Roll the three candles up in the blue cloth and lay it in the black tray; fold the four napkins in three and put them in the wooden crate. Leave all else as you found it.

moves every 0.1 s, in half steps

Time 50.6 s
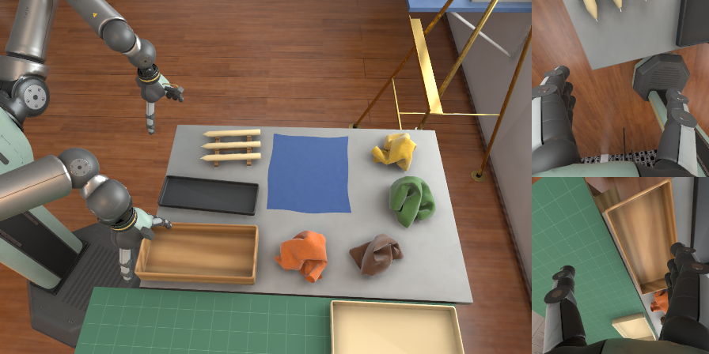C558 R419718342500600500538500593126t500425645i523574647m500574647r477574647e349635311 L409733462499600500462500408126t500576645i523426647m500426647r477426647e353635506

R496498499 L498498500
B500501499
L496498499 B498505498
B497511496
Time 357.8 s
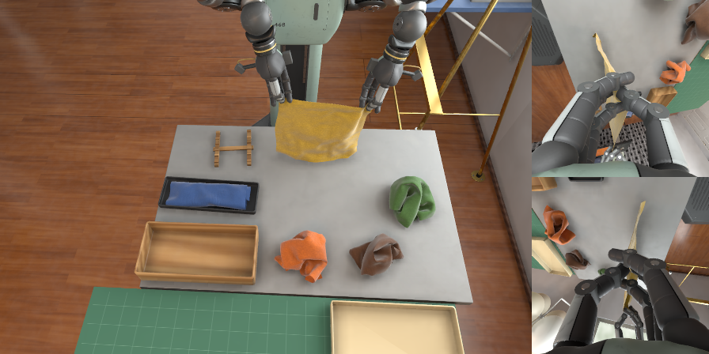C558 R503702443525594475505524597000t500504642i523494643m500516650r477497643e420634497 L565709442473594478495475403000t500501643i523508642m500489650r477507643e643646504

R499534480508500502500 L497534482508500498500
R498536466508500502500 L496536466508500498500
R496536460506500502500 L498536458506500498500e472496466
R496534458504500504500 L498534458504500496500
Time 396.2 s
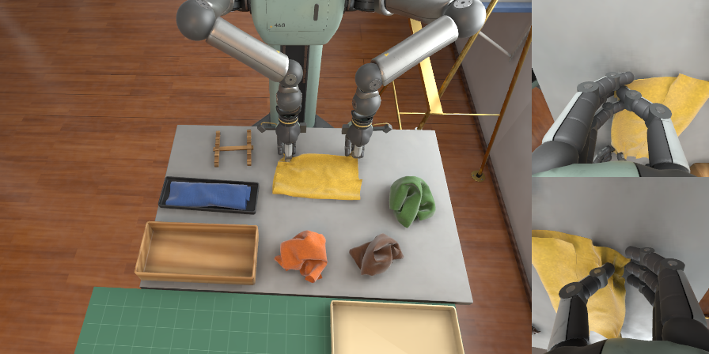C558 R509768444499599487497513599016t500482645i523516646m500516647r477516646e450656472 L562764442500600498494498400000t500504643i523508643m500489650r477503643e623663474

R500500500516500499500t500499500i500502500m500501500r500501500
R500500500514500499500t500496500i500504500m500504500r500504500
R498502500514500499500t500498500i500501500m500501500r500501500
R498502500516500499500t500497500i500503500m500503500r500503500
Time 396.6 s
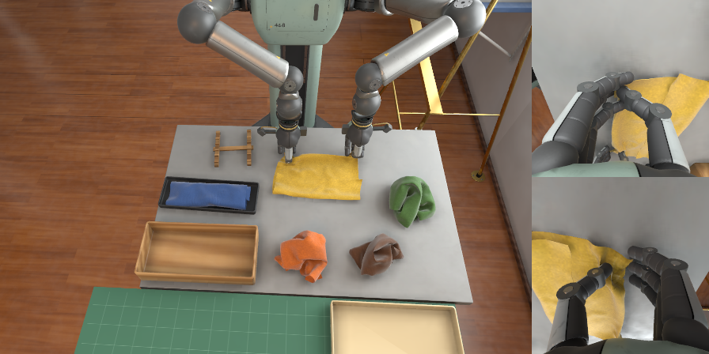C558 R509769444499600498497502600022t500479645i523519647m500519647r477519647e450658471 L562764442500600498494498400000t500504643i523508643m500489650r477503643e623663474

R498500498516500499500i500501500m500501500r500501500
R500500498514500497500t500498500i500502500m500502500r500502500
R500500500512502497500
R498502502510502499500t500498500
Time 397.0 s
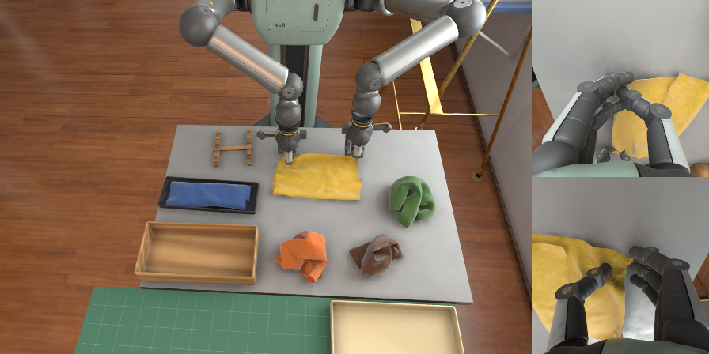C558 R509769443501600508498492600025t500478645i523521647m500521647r477521647e451660470 L562764442500600498494498400000t500504643i523508643m500489650r477503643e623663474

R498502502508500500500
Rt500498500
hold
Rt500498501
hold
Rt500497501
hold
Rt500497501
hold
hold
Rt500497502
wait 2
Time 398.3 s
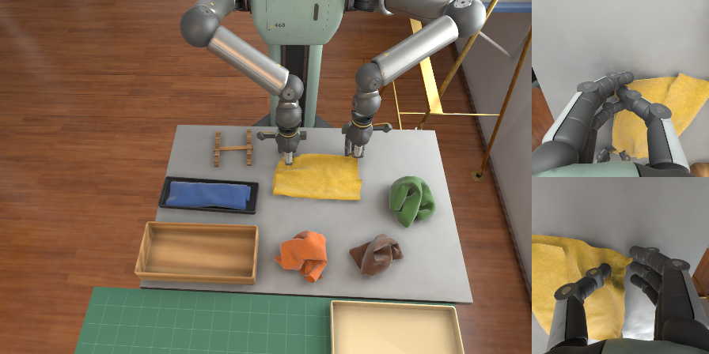C558 R509769443501599511498489599026t500478645i523521647m500521647r477521647e451660470 L562764442500600498494498400000t500504643i523508643m500489650r477503643e623663474

hold
Rt500500501i500498500m500498500r500498500
R500504500502500500500t500505500i500495500m500495500r500495500
R500504500504500502500t500506500
R498504500506500502500t500506500i500495500m500495500r500495500
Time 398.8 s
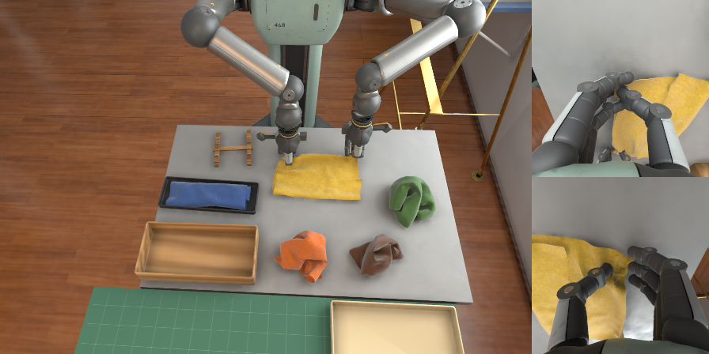C558 R509769443501599512498488599019t500481645i523518647m500518647r477518647e452660470 L562764442500600498494498400000t500504643i523508643m500489650r477503643e623663474

R498504500506498500500t500505500i500495500m500495500r500495500
R498504500506500500500t500505500i500495500m500495500r500495500
R498504500506500500500t500505500i500495500m500495500r500495500
R498504500t500504500i500495500m500495500r500495500
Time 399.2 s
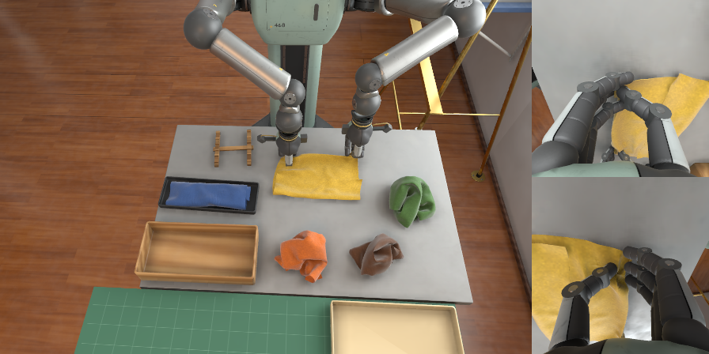C558 R509769442501599516497484599007t500487645i523512647m500512647r477512647e454661469 L562764442500600498494498400000t500504643i523508643m500489650r477503643e623663474

R496504498504500502500t500504500i500495500m500495500r500495500
R496504498506500502500t500504501i500495500m500494500r500495500
Rt500503501i500495500m500494500r500495500
R498504502502500500500t500503501i500495500m500494500r500495500
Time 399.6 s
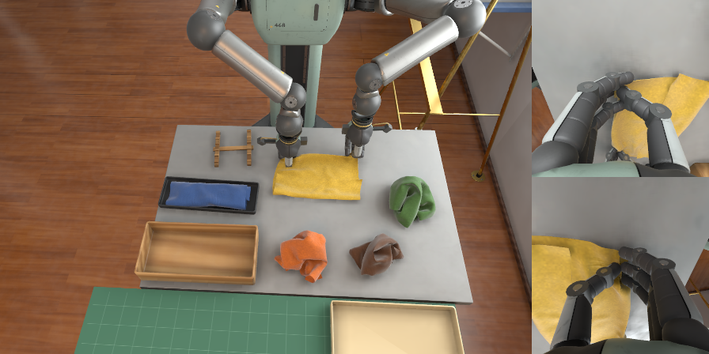C558 R509769441500598519497481598000t500492645i523506647m500507647r477507647e455662469 L562764442500600498494498400000t500504643i523508643m500489650r477503643e623663474

Rt500504500i500494500m500493499r500494500
Rt500505500r500495500
Rt500505500
Rt500506497i500497498m500492496r500497498
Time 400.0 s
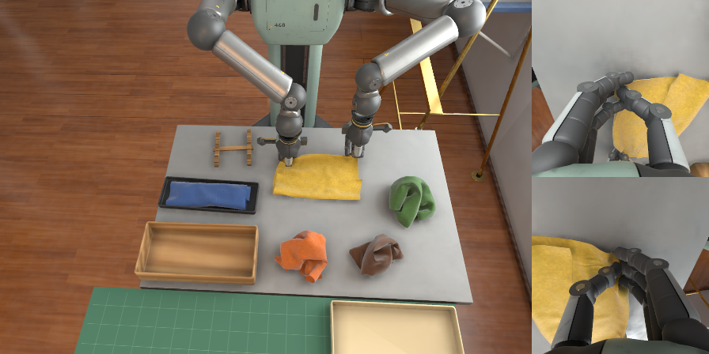C558 R509769441500598519497481598000t500494646i523501647m500507649r477501647e456662469 L562764442500600498494498400000t500504643i523508643m500489650r477503643e623663474

Rt500513494i500494497m500487495r500493497
R498504504t500517491i500491496m500484494r500491496
Ri500493497m500484493r500493497
hold
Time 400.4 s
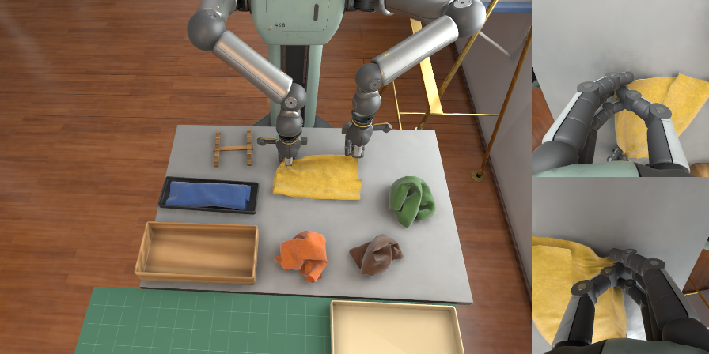C558 R509769441500598519497481598000t500497644i523495644m500508650r477495644e456662469 L562764442500600498494498400000t500504643i523508643m500489650r477503643e623663474

R498504504
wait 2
R498500504
R498496504m500483493
R498490502t500508495i500505501m500488494r500504501
R498482502t500503499i500507503m500490496r500507503
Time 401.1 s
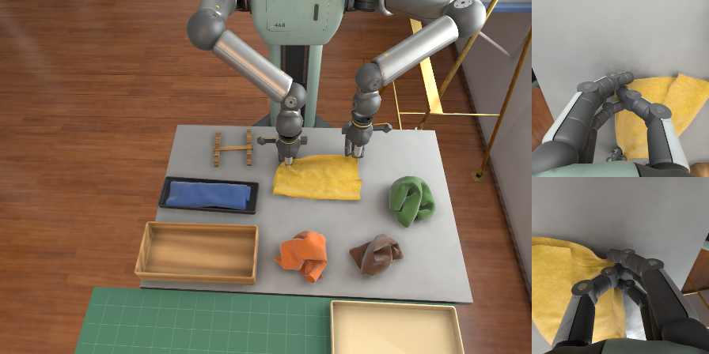C558 R509768441500598520497480598000t500498644i523493643m500509650r477493643e455661469 L562765442500600499494499400000t500504643i523508643m500489650r477503643e623663474

R498480502498504500500t500494501i500513504m500497497r500513503
R496482502496510500500t500497501i500508503m500494497r500508502
R494484504494520502500t500495500i500508501m500498497r500508501
R494486506492530502500t500499500i500503501m500497498r500503501
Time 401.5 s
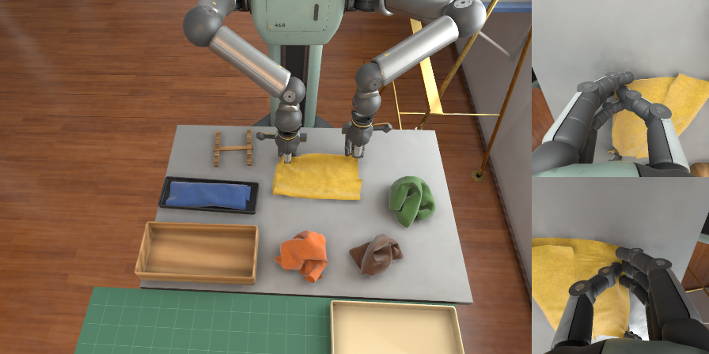C558 R508765441501598518503482598000t500494645i523503646m500508648r477503646e453659470 L562764442500600498494498400000t500504643i523508643m500489650r477503643e623663474

R494488504490534503500t500496500i500505500m500501498r500505500
R492488504488534505500t500498500i500502500m500499499r500502500
R494488506488534505500t500495500i500505500m500503499r500505500
R494488506488534503500t500498500i500502500m500501500r500502500
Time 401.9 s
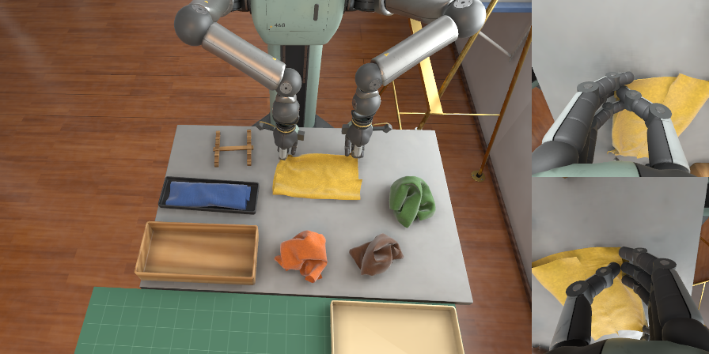C558 R507762442501600509531491595000t500490645i523508646m500509646r477508646e447659471 L562764442500600498494498400000t500504643i523508643m500489650r477503643e623663474

R494490506490534503500t500495500i500505500m500504500r500504500
R494492504490534503500t500498500i500502500m500501500r500501500
R494492504492536504500t500495500i500505500m500504500r500505500
R494494504496536502500t500498500i500502500m500502500r500502500e498500500
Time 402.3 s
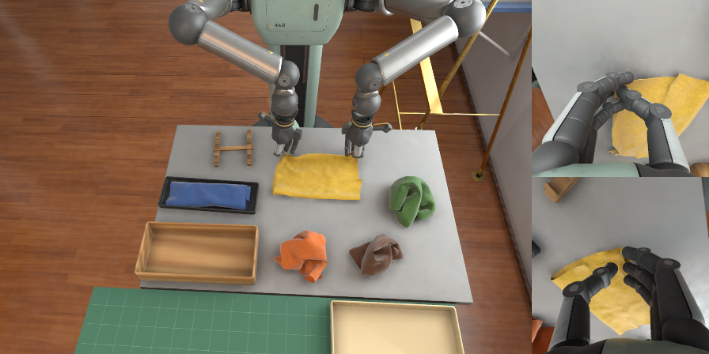C558 R506760442500600501555499584007t500487645i523512646m500511646r477511646e444659471 L562764442500600498494498400000t500504643i523508643m500489650r477503643e623663474

R496496504498536500500t500495500i500504500m500505500r500505500
R496496502498536500500t500498500i500501500m500502500r500502500
R496498502500536500500t500496500i500504500m500505500r500504500
R494498502500536500500t500498500i500502500m500502500r500502500
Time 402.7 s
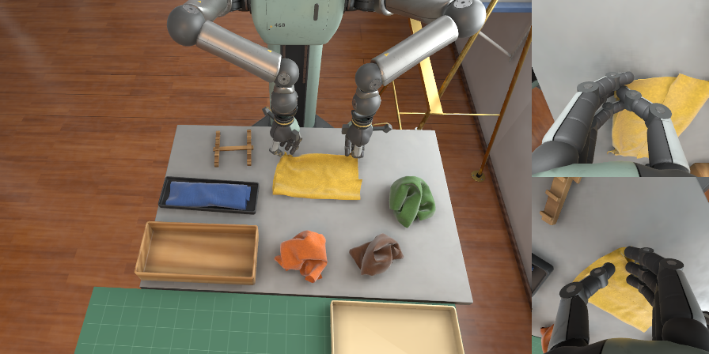C558 R506760442500600500573500568014t500483645i523514646m500515646r477515646e443660471 L562764442500600498494498400000t500504643i523508643m500489650r477503643e623663474

R496498502500536500500t500495500i500505500m500504500r500504500
R496498504500536500500t500498500i500502500m500501500r500501500
R496500504500536500500t500496500i500504500m500504500r500504500
R496500502500536500500t500499500i500501500m500502500r500502500
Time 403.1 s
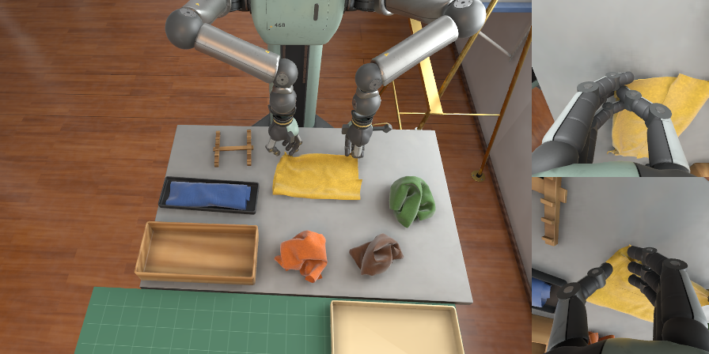C558 R505760443501600500590499543021t500480645i523519646m500518646r477518646e441662471 L562764442500600498494498400000t500504643i523508643m500489650r477503643e623663474

R496498502500536502500t500495500i500504500m500505500r500505500e500500500
R496498502500536502500t500498500i500501500m500501500r500502500e504492502
R496498504500536500500t500495500i500505500m500504500r500504500
R496498504500536500500t500499500i500502500m500501500r500501500
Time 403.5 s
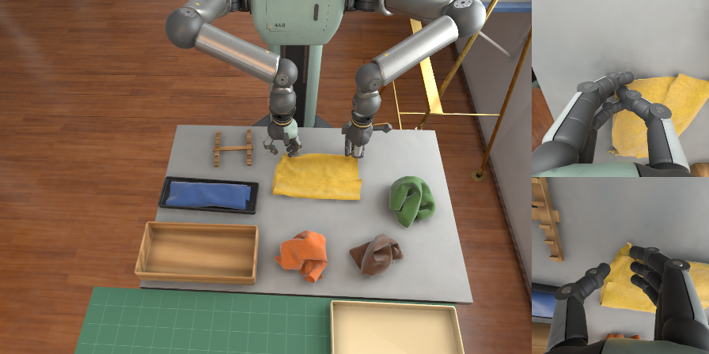C558 R504760443500600500599500516028t500476645i523522647m500522647r477522646e441662471 L562764442500600498494498400000t500504643i523508643m500489650r477503643e623663474

R494500502500536500500t500496500i500505500m500504500r500504500e502492502
R496498500500536500500t500499500i500501500m500501500r500501500e504482504
R496498502500532500500t500495500i500504500m500504500r500504500
R496498504500528500500
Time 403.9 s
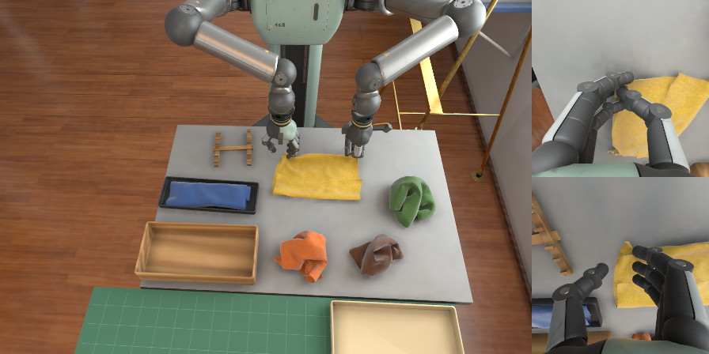C558 R503760443500600501599500490034t500474645i523525647m500525647r477525647e441660472 L562764442500600498494498400000t500504643i523508643m500489650r477503643e623663474

R496498502498522500500t500497500m500503500r500503500
R498498502498516500500
R498500502500510500500
hold
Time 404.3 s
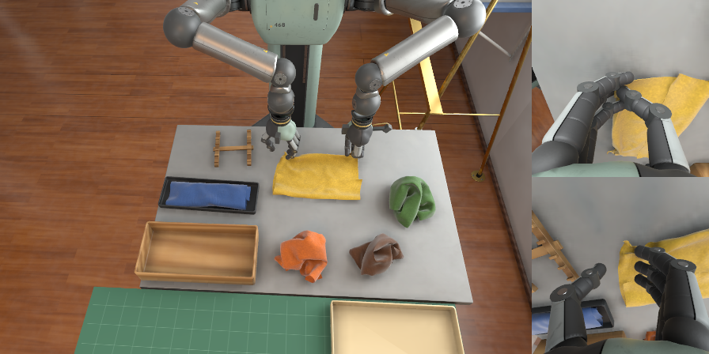C558 R503760443500600500597500477039t500471645i523528647m500527647r477528647e440661471 L562764442500600498494498400000t500504643i523508643m500489650r477503643e623663474

hold
hold
R502498502500504500500
R504500504500512500500
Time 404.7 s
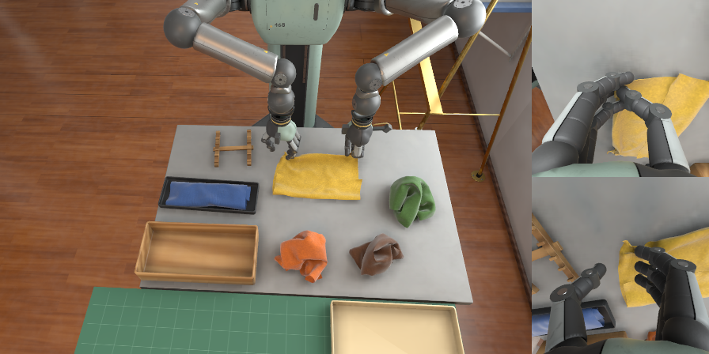C558 R503760443500600500597500476039t500471645i523528647m500528647r477528647e440661471 L562764442500600498494498400000t500504643i523508643m500489650r477503643e623663474

R506500504500520500500
R508500504500526500500t500501500i500499500m500499500r500499500
R510502503500532500500e510502497
R510502503498534500500t500502500i500498500m500498500r500498500e514496499
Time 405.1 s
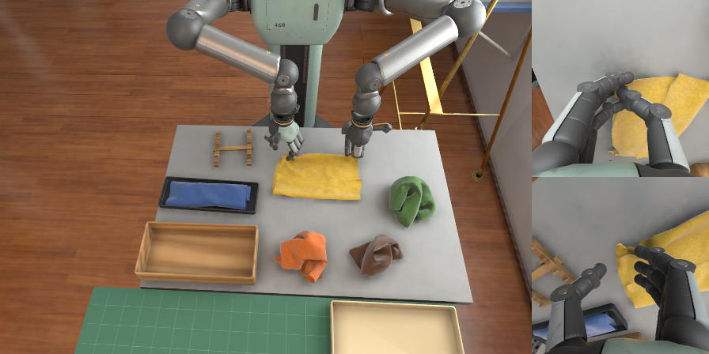C558 R505761443500600500589500454038t500471645i523527647m500527647r477527647e442662471 L562765442500600498494498400000t500504643i523508643m500489650r477503643e623663474

R510502503498534500500t500503499e514500497
R512502503500534500500t500502500e510506495
R512502503500536500500i500499500m500499500r500499500e512512493
R512502503500536500500t500501500i500499500m500499500r500499500e514502497
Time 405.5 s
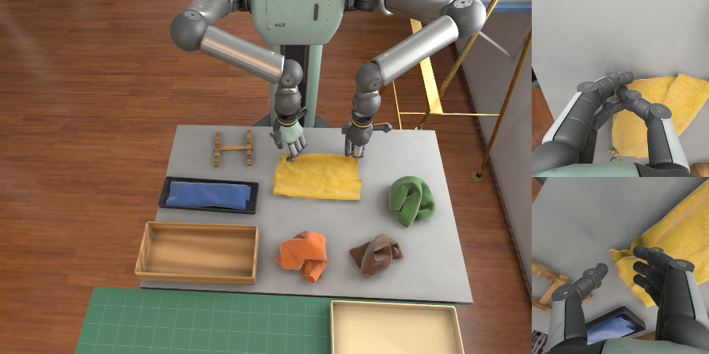C558 R508761443500600500574500433035t500473645i523526647m500525647r477526646e444663470 L562764442500600498494498400000t500504643i523508643m500489650r477503643e623663474

R510502503500536500500t500503500i500498500m500498500r500498500e514500497
R510502503498534500500t500501500
R510502503498534498500t500503499
R508506504496534498500t500501500i500499500m500499500r500499500
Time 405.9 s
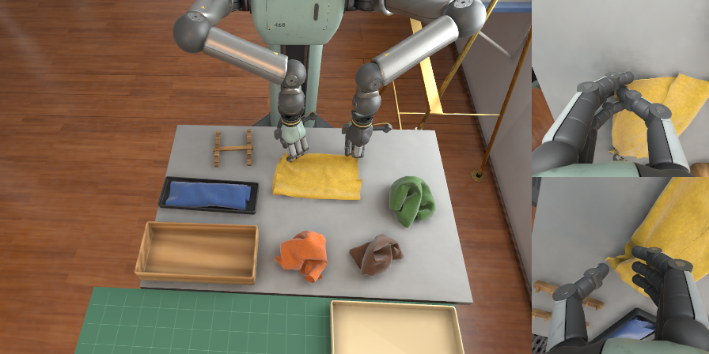C558 R511762444500600500557499418032t500475645i523524647m500524647r477524646e446664469 L562764442500600498494498400000t500504643i523508643m500489650r477503643e623663474

R504508504494534496500
R504510504492534496500i500499500m500499500r500499500
R502512504490534497500t500502500i500499500m500499500r500499500
R502514504490530497500t500501500
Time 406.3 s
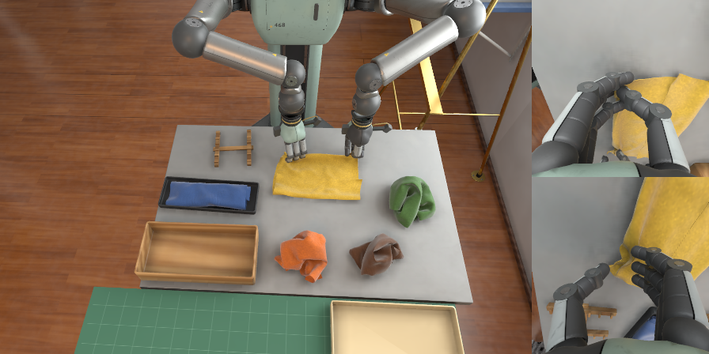C558 R512765444502600493531492405029t500476645i523523646m500523646r477523646e445667469 L562764442500600498494498400000t500504643i523508643m500489650r477503643e623663474

R502516502494518496500t500500501
R500516502t500499500
R498514502
R498510502
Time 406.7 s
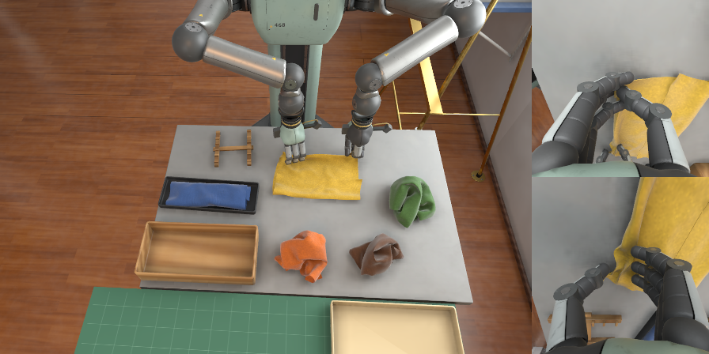C558 R512768444503600491526491404029t500476645i523523646m500523646r477523646e444670468 L562764442500600498494498400000t500504643i523508643m500489650r477503643e623663474

hold
R500500502
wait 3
R498500502
R498502502
R498504502
hold
hold
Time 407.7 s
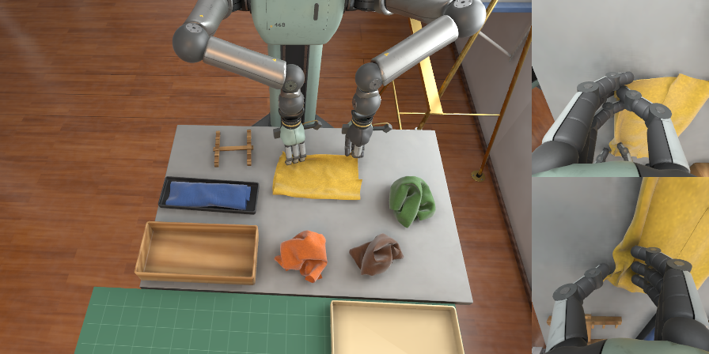C558 R512769444503600491526491404029t500476644i523523646m500523646r477523646e444671468 L562764442500600498494498400000t500504643i523508643m500489650r477503643e623663474

Rt500503500i500497500m500497500r500497500
R498504500500500500500t500504500i500495500m500495500r500496500
R498504500502500502500r500496500
Rt500504500i500495500m500495500r500496500
R500502500502500500500i500495500m500495500r500496500
